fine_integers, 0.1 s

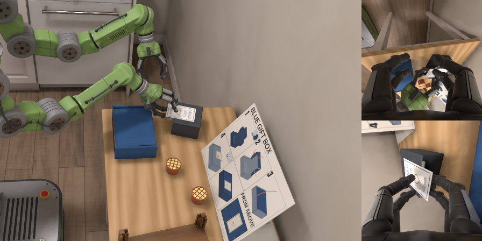R 689 32 84, 77 -12 -63, -62 10 -78, 25, tips 19 -21 147, 18 21 147, -18 21 146, -18 -21 147. L 634 180 129, 23 -38 -90, 97 0 25, 50, tips 18 34 146, 18 -33 147, -18 -32 147, -18 33 146. Base. Camera 360 -1131 1264, 22 67 -71, 98 -16 14
68941,3223,8412,-15721,18390,-8826,2535,1885,-2067,14693,1842,2069,14662,-1842,2105,14648,-1842,-2082,14673,63408,18023,12862,19488,18503,-1273,5043,1792,3361,14641,1842,-3282,14682,-1842,-3247,14667,-1842,3276,14643,0,0,0

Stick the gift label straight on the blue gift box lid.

68834,3232,8778,-15342,17926,-9329,2516,1885,-2073,14692,1842,1993,14662,-1842,2113,14643,-1842,-2090,14668,63410,18027,12864,19488,18504,-1271,5084,1837,3339,14639,1842,-3268,14675,-1842,-3276,14672,-1842,3262,14649,0,9,1
